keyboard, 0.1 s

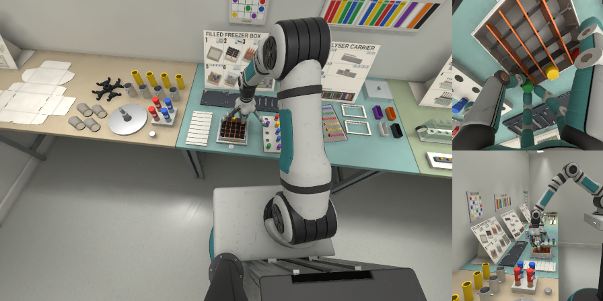R 93 794 589, 1 100 -2, 12 2 99, 23, tips 0 -19 147, 108 -35 133, 12 16 146, -12 16 147, -108 -35 133. Base. Camera 855, 0 89 45, 100 0 0

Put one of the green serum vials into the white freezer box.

> r1 index 1 0 -1 little -1 0 -1
